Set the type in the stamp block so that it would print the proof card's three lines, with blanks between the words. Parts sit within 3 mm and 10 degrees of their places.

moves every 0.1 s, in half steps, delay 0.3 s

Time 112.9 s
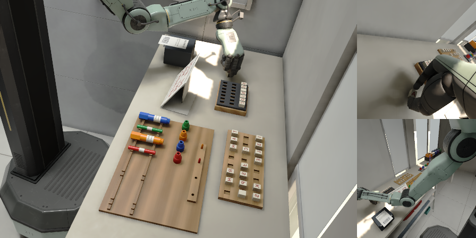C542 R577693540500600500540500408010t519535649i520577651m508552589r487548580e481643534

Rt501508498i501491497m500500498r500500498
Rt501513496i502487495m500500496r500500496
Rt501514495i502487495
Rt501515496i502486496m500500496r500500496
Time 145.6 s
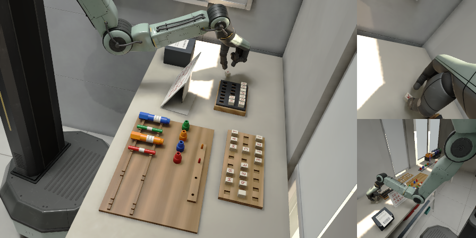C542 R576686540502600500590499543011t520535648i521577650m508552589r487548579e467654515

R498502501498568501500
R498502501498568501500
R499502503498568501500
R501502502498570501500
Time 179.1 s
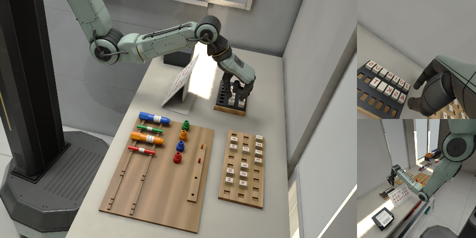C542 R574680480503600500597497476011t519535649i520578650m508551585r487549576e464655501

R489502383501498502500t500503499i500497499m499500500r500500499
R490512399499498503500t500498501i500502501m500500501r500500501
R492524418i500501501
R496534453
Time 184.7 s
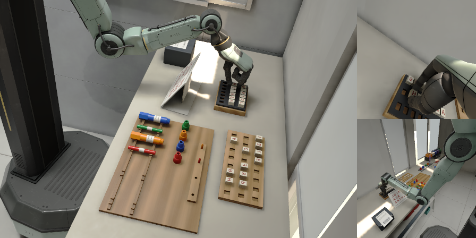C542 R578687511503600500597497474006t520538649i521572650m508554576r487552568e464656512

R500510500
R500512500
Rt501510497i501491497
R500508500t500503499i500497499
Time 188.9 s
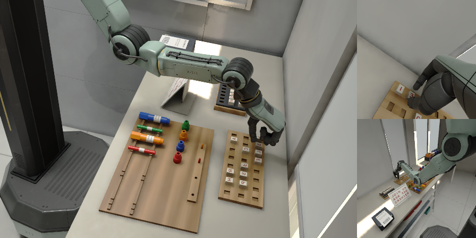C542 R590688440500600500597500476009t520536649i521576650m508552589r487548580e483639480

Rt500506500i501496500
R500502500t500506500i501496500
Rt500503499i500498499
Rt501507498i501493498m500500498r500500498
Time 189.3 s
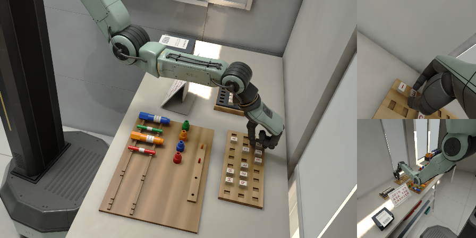C542 R590692439500600500597500477007t520538649i521575650m508552589r487548580e483639480

Rt501512496i501488496m500500496r500500496
Ri502488496
Rt501513496i502487496m500500496r500500496
R500490500m500500496r500500497
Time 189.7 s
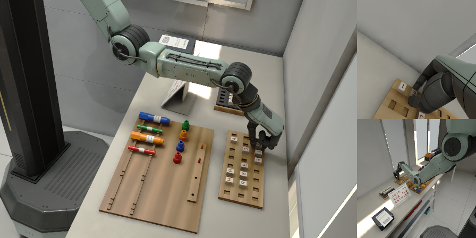C542 R590692439500600500597500476005t520539649i521574650m508553588r487548579e483639480

R500476500m500500496r500500497
R501462502m500500496r500501497
R500454504
R497458526m500500496r500501497
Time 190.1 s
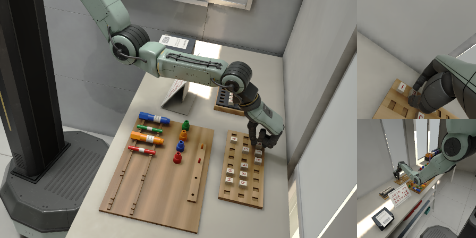C542 R590690439500600500597500476004t520540649i521573650m508553583r487548574e483639480

R490468558
R486480588500502500500m500501497r500501497
R486492606
R483500614499500498500
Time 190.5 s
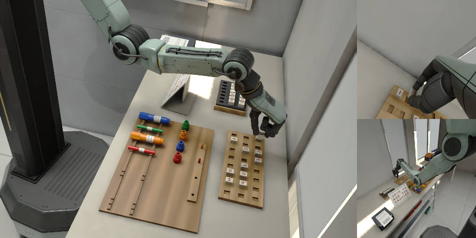C542 R589681446501600500597499476004t520540649i521573650m508553578r487550570e482641483

R482500617r500501499
R484500616502502499500
R484500616502502499500
R484500616
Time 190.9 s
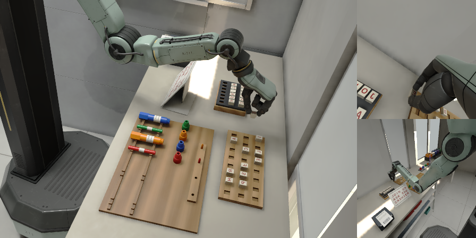C542 R586680467502600499597498476005t520540649i521573650m508554576r487551568e477647493

R483500614499500498500
R484502611
R484502607501500497500
R486504588
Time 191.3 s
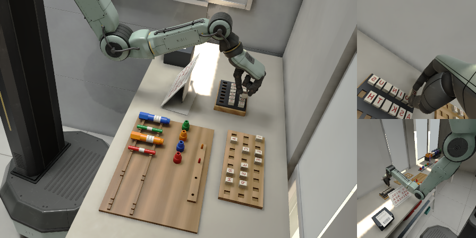C542 R583679493503600499597497474005t520540649i521573650m508554576r487551568e471652504

R491512560
R495514531
R498508510
hold
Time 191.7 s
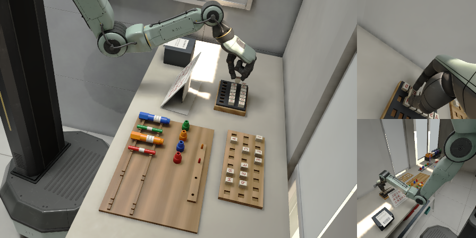C542 R580680514505600499596495474005t520540649i521573650m508554576r487551568e466655512

hold
hold
hold
hold
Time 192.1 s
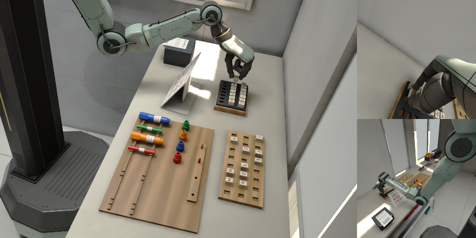C542 R579682516505600499597495474005t520540649i521573650m508554576r487551568e465655514

R501498497
R501498497500502500500
R500500500
hold
R498502501
R498510501
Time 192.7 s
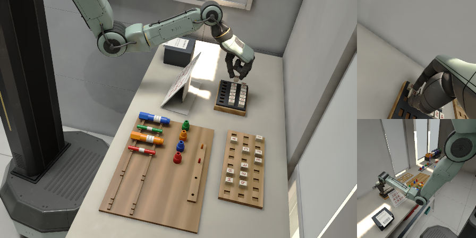C542 R579681516505600499596495474005t520540649i521573650m508554576r487551568e465655514

R499520503499500498500
R499522503t503513496m500500499
R498518501
R500516500
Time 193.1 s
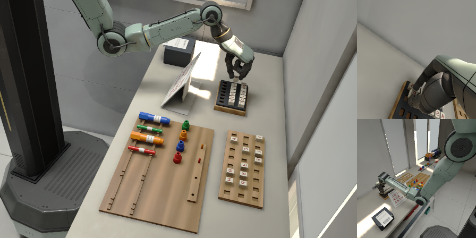C542 R579683516505600499596495474005t520540649i521573650m508554576r487551568e464656514

R500512500
R500508500
R500506500
hold
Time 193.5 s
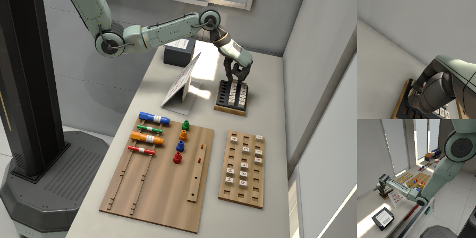C542 R579687516506600499596494474005t520540649i521573650m508554576r487551568e463656514

hold
R500510500
R500514500
R500514500
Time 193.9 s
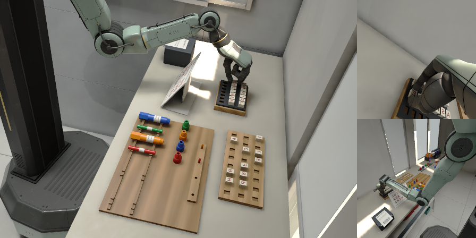C542 R579687516506600499596494474005t520540649i521573650m508554575r487551568e463656514

R500512500t501510498i501491498
R500510500t500503499i500497499
R498506501t500499500i500501500
hold
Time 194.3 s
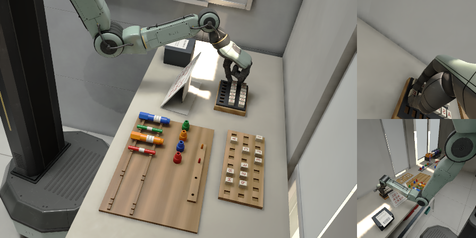C542 R579688516506600499596493474005t520540649i521573650m508554575r487551568e463656514

R498504501t500499500i500501500
R496502500
R498498501t501498500i500503500
R500482500
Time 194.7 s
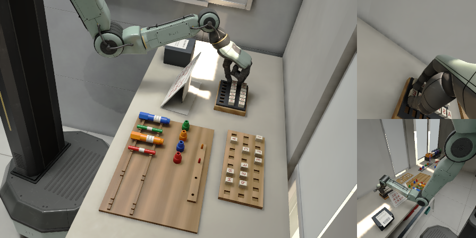C542 R579688516506600499596494474007t520538649i521574650m508554575r487551568e463656514

R504466498t500502500m500499514r500497512
R516474492498498496500i500498500
R529494486498496492500t499507499i500494499m500500509r500499508
R522514490498498492500t499501500i499500500m500500503r500500503
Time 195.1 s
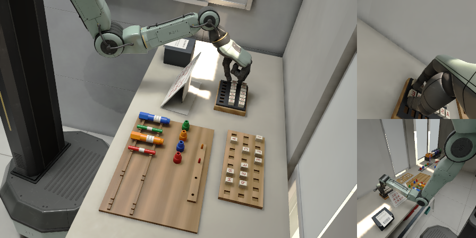C542 R579684516506600499596494474009t521537649i521578650m508553578r487550570e464656514

R509524496499500498500t499500500i500499500
R503518501503500512500t500499500i500502500
R504512498505500524500t501503499i501496499m500500499r500500499
R504496498504500518500t501506499i501491498m500500496r500500496
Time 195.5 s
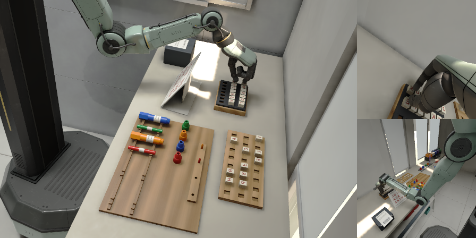C542 R583685514510599498596490475002t519542648i521575650m508552589r487548579e465655513

R501480497t501508498i501490498
R491480482497500488500m500500496r500500496
R485496467493500477500t500505499i501495499m500500496r500500497
R486518476496500482500t499491503i499506503m500500503r500500504
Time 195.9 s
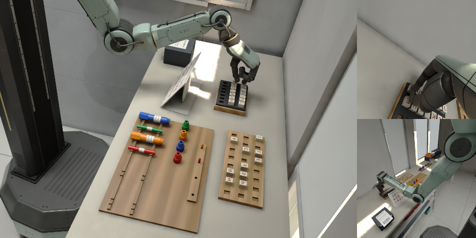C542 R583685514499600501597502475000t520547647i522569648m508552586r487548577e471652513

R498528492500500496500m500499504
R506520499503500512500
R504512500505500524500t500494501m499500503
R502496499502500519500t500493501
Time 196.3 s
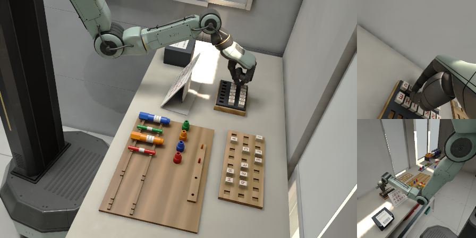C542 R582685509510599498596490475000t520547647i522569649m508552585r487548577e464656512

R498480496501500506500t500494501m500501502
R491482482498500490500t500499500
R487496468494500478500t500501500
R489518476496500482500
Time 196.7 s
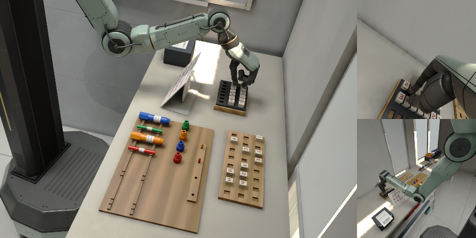C542 R582684509499600500597501475004t519539649i521572651m508552589r487548579e470653511

R497528493499500494500
R504522498502500513500
R505514497505500524500
R505496497505500520500
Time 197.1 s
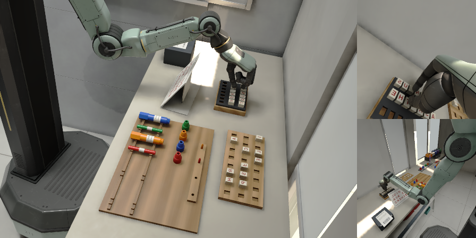C542 R581684505510599498596489475002t519541649i521572651m508552590r487548579e463656510

R500480496501500506500
R492482484497500488500
R485498472493500477500
R487518477496500482500
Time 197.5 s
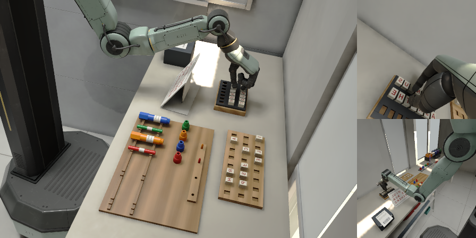C542 R581683504499600500597501475002t519541649i521572651m508552590r487548579e470653509

R498528490500500496500
R505522497504500514500
R505514497505500524500
R506496499502500519500
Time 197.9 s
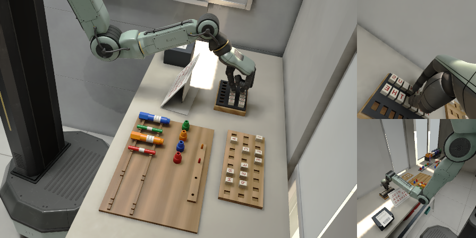C542 R580685500510599498596489475002t519541648i521572651m508552590r487548579e462657508

R501480497501500506500
R491482482497500488500
R485498467493500477500
R487518477496500482500
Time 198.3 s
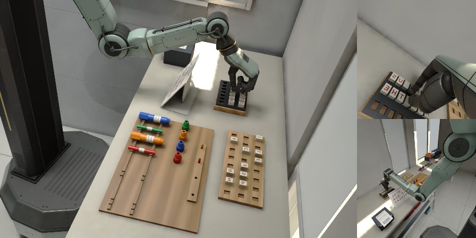C542 R580684500499600500597501475002t519541649i521571651m508552590r487548579e468654508

R497526493500500496500
R505522497503500512500
R506514499505500524500
R506496499503500521500
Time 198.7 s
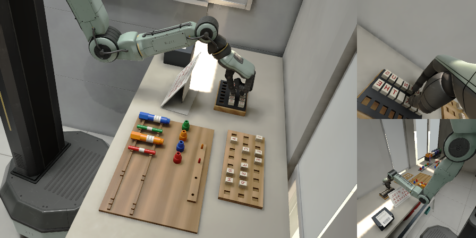C542 R578685495510599498596489476002t519541648i521572651m508552590r487548579e461657507

R501480497501500506500i500501500
R491482482497500488500
R485498467493500477500
R488516475496502482500
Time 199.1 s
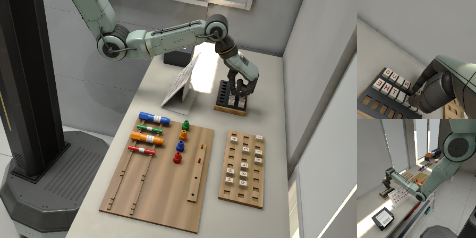C542 R579683495499600500597501475002t519540649i521572651m508552590r487548579e468654506

R498526492500502496500
R506522499503500512500
R504514500505500524500
R504496498505500520500
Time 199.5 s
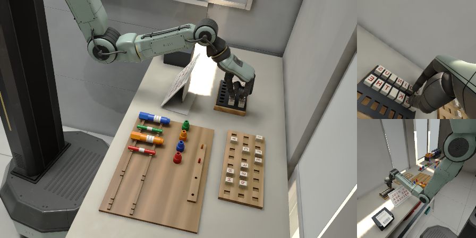C542 R577684490510599498596490475002t519541649i521572650m508552590r487548579e461657505

R500480496501500506500t501498501
R493482481497500488500
R486496471493500477500
R487516477496500482500
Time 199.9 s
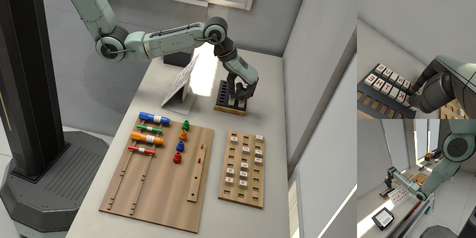C542 R578684490498600501597502475002t519541649i521571650m508552590r487548579e467654504

R496528491500500496500t500501500
R505522497503500512500
R506514499505500524500
R506498499504500518500t500499500
